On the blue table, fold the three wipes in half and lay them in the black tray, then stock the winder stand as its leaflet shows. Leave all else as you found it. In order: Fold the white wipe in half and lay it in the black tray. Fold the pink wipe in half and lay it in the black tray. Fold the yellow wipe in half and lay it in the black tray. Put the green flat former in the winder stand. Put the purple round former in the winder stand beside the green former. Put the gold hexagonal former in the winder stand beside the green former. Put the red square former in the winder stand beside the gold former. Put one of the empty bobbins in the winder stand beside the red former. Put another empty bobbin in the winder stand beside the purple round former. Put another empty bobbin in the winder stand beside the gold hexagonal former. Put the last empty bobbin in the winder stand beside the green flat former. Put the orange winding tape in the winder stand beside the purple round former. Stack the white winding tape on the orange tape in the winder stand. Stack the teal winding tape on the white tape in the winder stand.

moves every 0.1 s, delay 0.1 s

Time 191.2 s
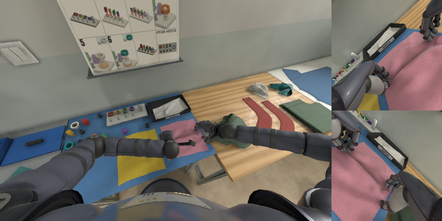C552 R554664324497600502451497587040t515519625i521574625m504575625r488575622l472577610e628578266 L506666311502600503517503401000t517453621i522442625m505445623r488447622l472445609e428616286 E500552

R501503501
hold
hold
R500502501
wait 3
R501503501
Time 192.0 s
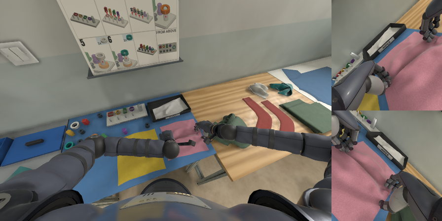C552 R554665325497600502452497588041t515518625i521574625m504575625r488575622l472577610e628579266 L506666312502600503517503401000t517453621i522442625m505445623r488447622l472445609e428616286 E500552

Rt500501499
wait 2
Rt500505500i500498500m500499500r500494500l500494500
Rt501516498i500492499m500496499
R500503501t502527494i499487497m500493498
Rt503531491i499486496m500492498r500498500l500498499
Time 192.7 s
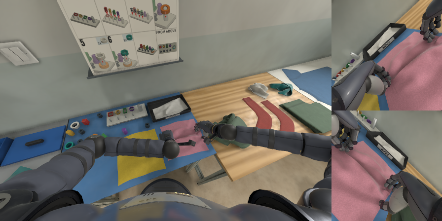C552 R554665325497600502452497588038t515520624i521571625m504574625r488570622l472572610e628579266 L506666312502600503517503401000t517453621i522442625m505445623r488447622l472445609e428616286 E500552

Rt502524492i500488497m500491499r500496500l500496499
Rt501509497i500493499r500495500l500495500
Rt500501501i500495500r500494500l500494500
R501502500t499496502i500496500r500494500l501495500
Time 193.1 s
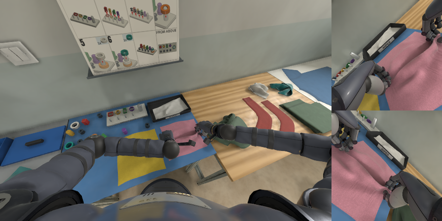C552 R554666325497600502452497588001t517546618i521561623m504564624r488566622l472568609e627579266 L506665311502600503516503401000t517453621i522442625m505445623r488447622l472445609e428616286 E500552

Rt499494503i500498500m500498500l501496500
R501503500t499493504i500499501m500499501r500496500l500497500
Rt499493503i500501501
Rt499494502i500502501r500498500l500498500
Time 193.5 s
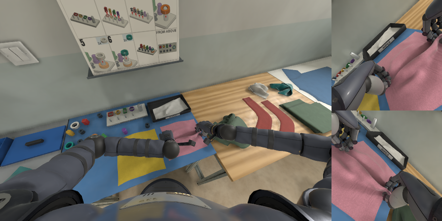C552 R554666325497600503452496587005t516540622i521558624m504563624r488559622l472562609e627580266 L506666311502600503516503401000t517453621i522442625m505445623r488447622l472445609e428616286 E500552

hold
Rt499493502i500503501m500501501r500503500l500502500
R501503499t499497502i500498501m500497501r500495500l500495500
hold
Rt499499502i500496501m500496501
R501503499t499500501i500495500m500495500r500494500l500495500
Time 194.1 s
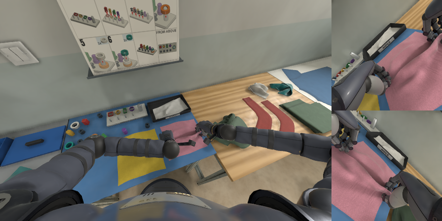C552 R554666325497600503452496587007t516538623i521558625m504562625r487555622l472558609e628580266 L506666311502600503516503401000t517453621i522442625m505445623r488447622l472445609e428616286 E500552

Rt499501501i500494500m500499500r500494500l500495500
Rt500503500i500493499m500500499r500494500l500495500
Ri500493499l501495500
R502503500t500504500i500492498
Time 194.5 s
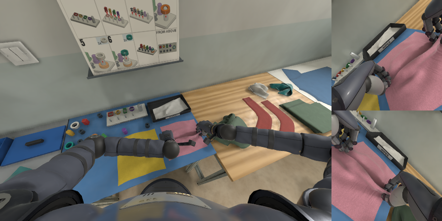C552 R554665325497600503452496587004t515539624i521554626m504561626r487549622l472552609e628579266 L506666311502600503516503401000t517453621i522442625m505445623r488447622l472445609e428616286 E500552

Ri500497499
Rt500505500
Rt501512496i499489496m500497499r500502500l500502500
R502503500t502523490i498483493m500494498
